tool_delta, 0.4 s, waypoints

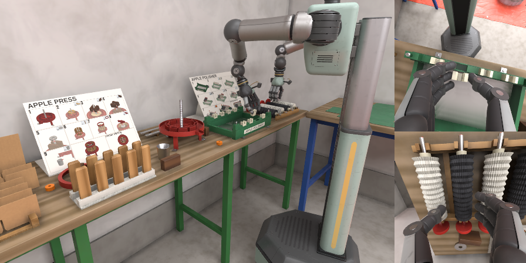R 547 402 1775, 0 100 0, -71 0 -71, 57, tips 0 -38 145, 23 36 147, 0 36 147, -23 36 147. L 308 386 1404, 37 90 -24, -59 3 -81, 27, tips 0 23 145, 23 -17 146, 0 -22 147, -23 -18 146. Base. Camera 499, 0 34 94, 100 1 0

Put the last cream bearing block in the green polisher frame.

R500502499500500500501t500500500i500500500m500500500r500500500 L500503500500500500485t500497500i500499501m500505499r500500500 B500500500
